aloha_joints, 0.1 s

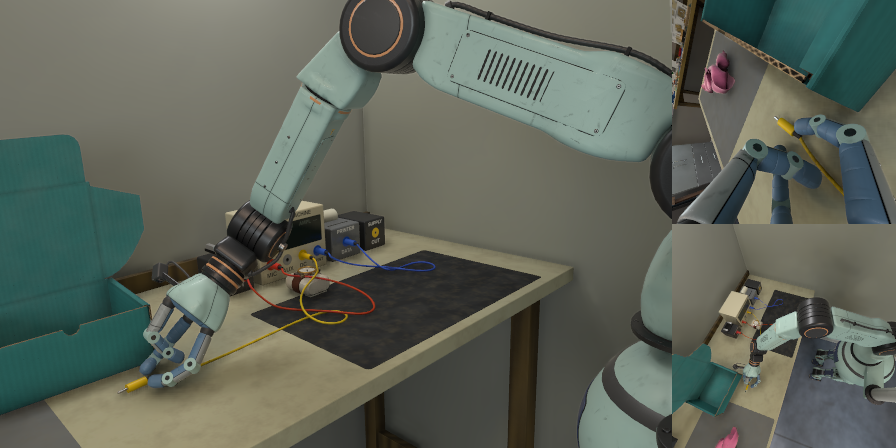R joints -17 53 87 82 43 45, 541 362 24, 10 76 -64, -8 -64 -77, 34, tips 0 28 103, 20 10 142, -24 7 144. Torso joints 290. Base. Camera -154 630 391, 71 -66 -24, -69 -73 -5
[-0.302, 0.927, 1.518, 1.424, 0.752, 0.790, 0.24, 0.000, 0.028, 0.103, 0.020, 0.010, 0.142, -0.024, 0.007, 0.144, 0.290, 0.000, 0.000, 0.000]

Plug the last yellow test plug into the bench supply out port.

[-0.297, 0.943, 1.485, 1.371, 0.782, 0.809, 0.22, 0.000, 0.028, 0.103, 0.019, 0.010, 0.145, -0.019, 0.010, 0.146, 0.290, 0.000, 0.000, 0.000]
